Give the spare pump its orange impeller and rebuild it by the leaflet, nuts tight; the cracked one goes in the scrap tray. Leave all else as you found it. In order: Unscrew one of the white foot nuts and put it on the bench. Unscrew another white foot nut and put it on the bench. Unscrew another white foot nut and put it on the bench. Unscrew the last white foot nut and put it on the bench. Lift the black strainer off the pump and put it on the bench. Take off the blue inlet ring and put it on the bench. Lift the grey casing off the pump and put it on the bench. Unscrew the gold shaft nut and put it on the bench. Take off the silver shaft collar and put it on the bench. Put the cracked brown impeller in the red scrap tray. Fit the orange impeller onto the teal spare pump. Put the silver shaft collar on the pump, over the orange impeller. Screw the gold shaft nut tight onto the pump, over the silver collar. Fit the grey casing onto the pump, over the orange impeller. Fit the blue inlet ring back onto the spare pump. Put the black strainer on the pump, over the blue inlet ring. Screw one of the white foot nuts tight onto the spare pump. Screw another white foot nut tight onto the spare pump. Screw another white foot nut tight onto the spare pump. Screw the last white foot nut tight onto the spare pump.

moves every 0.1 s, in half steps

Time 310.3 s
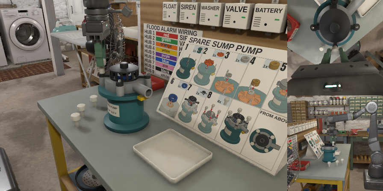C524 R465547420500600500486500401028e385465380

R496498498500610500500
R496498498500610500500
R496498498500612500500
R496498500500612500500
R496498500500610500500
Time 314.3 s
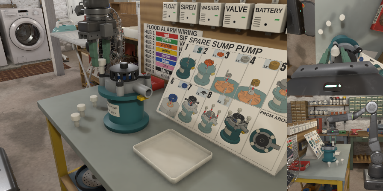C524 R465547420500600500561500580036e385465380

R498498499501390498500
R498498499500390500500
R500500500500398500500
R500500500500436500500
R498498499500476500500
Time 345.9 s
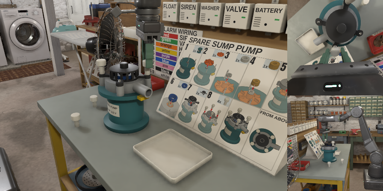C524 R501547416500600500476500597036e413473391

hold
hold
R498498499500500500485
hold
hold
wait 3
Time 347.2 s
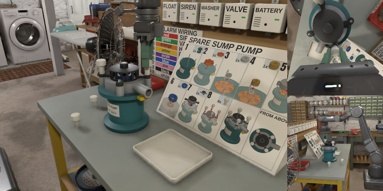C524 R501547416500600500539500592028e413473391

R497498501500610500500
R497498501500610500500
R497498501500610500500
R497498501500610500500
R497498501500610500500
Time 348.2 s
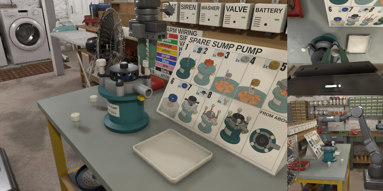C524 R501547416500600500570500429028e413473391

R498496499500610500500
R498496499500610500500
R498496499500612500500
R498496499500612500500
R498496499500610500500
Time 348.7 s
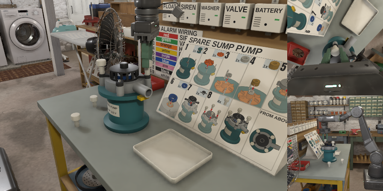C524 R501547416500600500474500403028e413473391

R498496499500610500500
R498496499500610500500
R498496499500610500500
R498496499500610500500
R498496499500610500500
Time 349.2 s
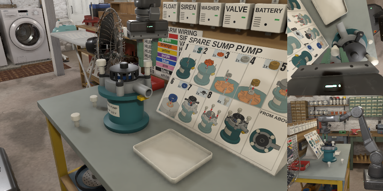C524 R501547416500600500402500483028e413473391

R498496499500612500500
R498496499500612500500
R498496499500610500500
R498496499500586500510
R498496499500542500508
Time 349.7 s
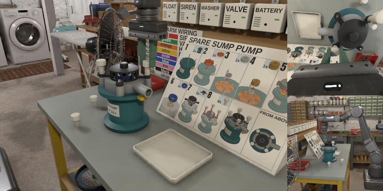C524 R501547416500600500430500571028e413473391

hold
hold
hold
hold
R496500500500476500500
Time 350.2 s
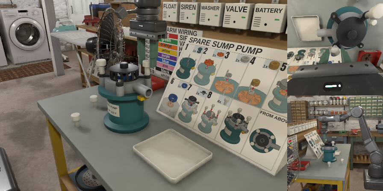C524 R501547416500600500433500574038e413473391

R496498500500430500500
R496498498500398500500
R498498499500390500500
R498500499500390500500
R498498499500388500500
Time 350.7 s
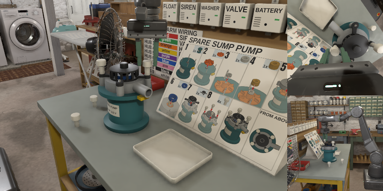C524 R501547416500600500400500498036e413473391

R498498499500388500500
R498498499500388500500
R496498498500388500500
R496498500500388500500
R497498501500388500500
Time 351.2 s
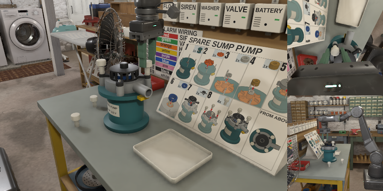C524 R501547416500600500452500412036e413473391

R498500499500388500500
R498500499500414500500
R498498499500458500500
hold
hold
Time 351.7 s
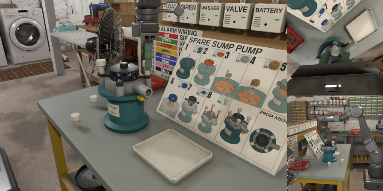C524 R501547416500600500510500401036e413473391

R496498498500500500483
hold
hold
hold
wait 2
R498498499500524500500
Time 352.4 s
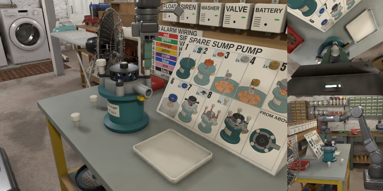C524 R501547416500600500511500401028e413473391

R498498499500566500500
R498498499501594498500
R498498499501602498500
R498498499500604500500
R498498499500604500500
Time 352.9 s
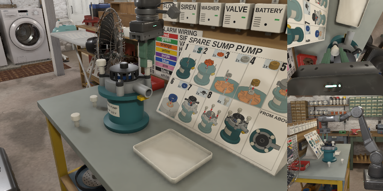C524 R501547416500600500436500423028e413473391

R498498499500604500500
R498498499500604500500
R498498499500604500500
R498498499500604500500
R498498499500606500500
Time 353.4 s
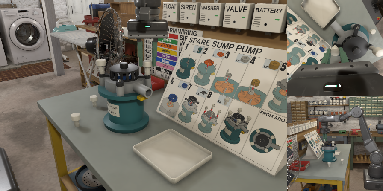C524 R501547416500600500400500509028e413473391

R498498499500606500500
R498498499500594500500
R496498498500572500500
R496498498500546500500
hold
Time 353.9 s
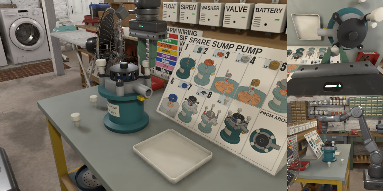C524 R501547416500600500431500573028e413473391

hold
hold
R497498501500502500511
hold
hold
hold
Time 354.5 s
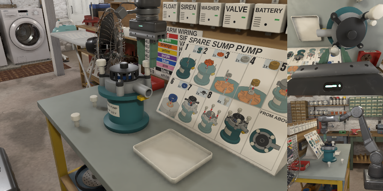C524 R501547416500600500433500574039e413473391

R498498499
hold
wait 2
R498480499
R496462500500498500500
R484456506500482500500
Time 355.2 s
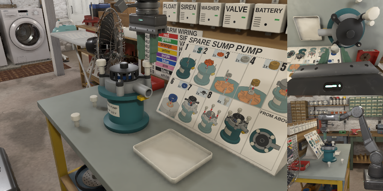C524 R500542416500600500431500573039e412473390

R471462515500462500505
R452474526501434498500
R437490534500412500500
R428498541500400500500
R427500543500394500500
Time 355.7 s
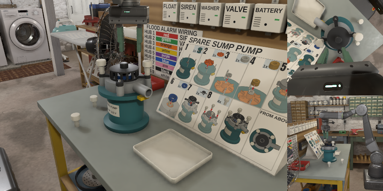C524 R486538425500600500400500508044e402469389

R425500542500392500500
R425504542500392500500
R425516542500392500500
R426534540499394502500
R431564538499400502500
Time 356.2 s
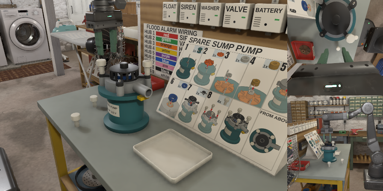C524 R466544436500600499440500420044e390466387

R437590534502408501500
R445604532502420501500
R451606528502430501500
R458604524500438500500
R463594518500448500500
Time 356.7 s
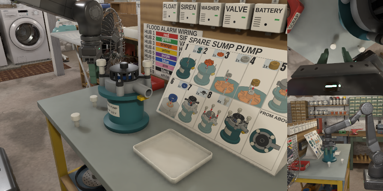C524 R453572444500600499505499400044e390467392

R472570513500462500500
R482546509502476501500
R491522505502488501500
hold
hold
R499498497
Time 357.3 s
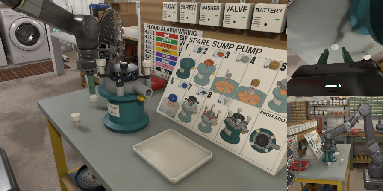C524 R449580446500600500521500402044e392468397

hold
hold
R501500498
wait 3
R500512500
R500524500
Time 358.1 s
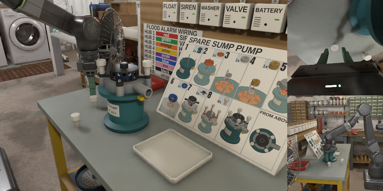C524 R450582446500600500520500402044e392469397

R500532500
R498532499
R498528499
R498522499
R498514499
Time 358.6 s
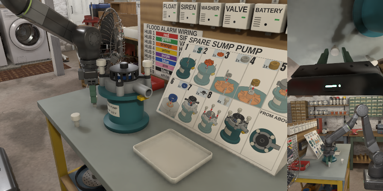C524 R450590446500600500520500402044e395471401

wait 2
R499498497500500500460
R499498497500500500460
R498498499500500500460
hold
R500498500500500500470
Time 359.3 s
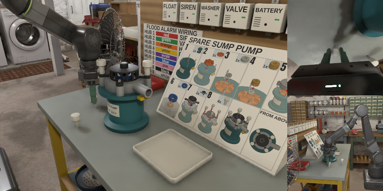C524 R449590446500600500520500402028e396471402

hold
R499500497
R499500497
hold
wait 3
R499480497500498500500
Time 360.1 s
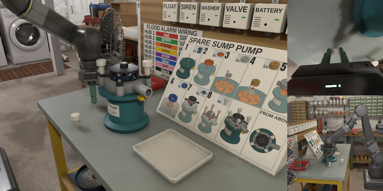C524 R450590446500600500521500402028e396471402

R502458496500494500500
R505434489500482500500
R510418483500468500500
R515400474500452500500
R520386467500440500500
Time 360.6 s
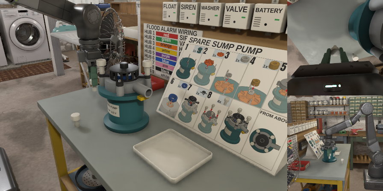C524 R452568442500600500548500412028e390467392

R522380464500434500500
R525380461500430500500
R526380459498424499500
R529386458498420499500
R531408453498408499500
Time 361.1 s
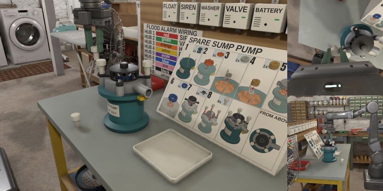C524 R460537431500600500594500465028e383464381

R536438446500398500500
R538466443500392500500
R538488443498390499500
R538500443498388499500
R538504443498388499500
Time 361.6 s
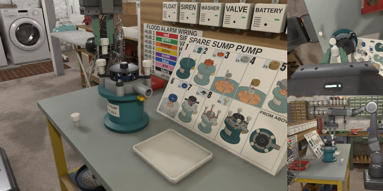C524 R470531416500600500579500561028e385465380

R538510443500388500500
R535514444500390500500
R534518447501398498500
R529520452499408497500
R522522464499430497500
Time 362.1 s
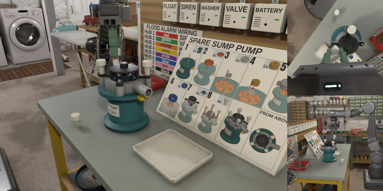C524 R479535403500600500504500600028e390465379

R515526478500454500500
R508528488500476500500
R503526495500490500500
R498518499
R498510499
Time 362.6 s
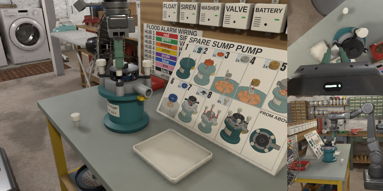C524 R481542400500600500482500598028e393466379

hold
hold
R497498501
hold
hold
R498500499500498500500
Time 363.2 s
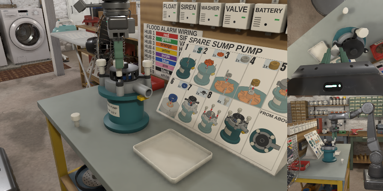C524 R481542400500600500482500598028e393466379

R498504499
R500514500
R500518500
R498518499
R497514501
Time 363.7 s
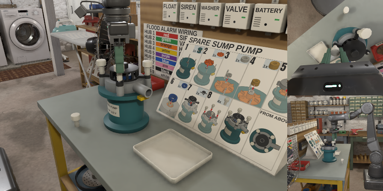C524 R481546400500600501481499598028e393466380

hold
hold
R498502499498546499500
R499502497498592499500
R498502499500610500500
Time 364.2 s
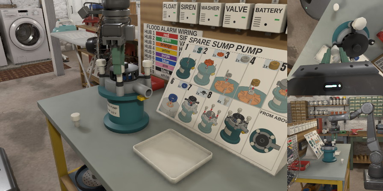C524 R481546400500600501524499597028e393466380

R498502499500612500500
R498502499499612502500
R498502499499612502500
R498502499500612500500
R500502500500612500500
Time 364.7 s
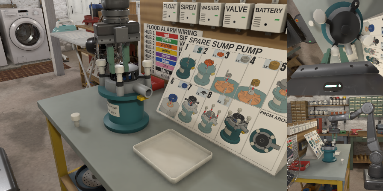C524 R481547400501600500596499529028e393466380

R500502500499612502500
R500502500500612500500
R500502500500612500500
R500502500500612500500
R500502500500612500500
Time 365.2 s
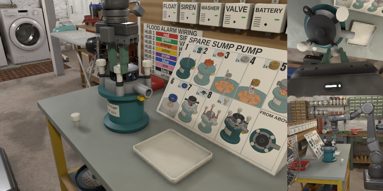C524 R481547400500600500574500433028e393466380

R500502500500612500500
R500502500500612500500
R500502500502612501500
R501502498502612501500
R501502498500610500500
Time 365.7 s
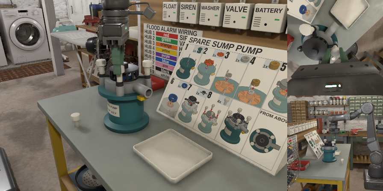C524 R481547400500600500480500402028e393466380

R501500498500612500500
R501500498500612500500
R501500498501612498500
R501500498501612498500
R501500498500612500500
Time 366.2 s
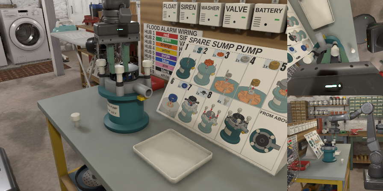C524 R481547400500600500406500467028e394466380

R501500498500612500500
R501500498501612498500
R501500498501612498500
R499500497500612500500
R499500497500604500510
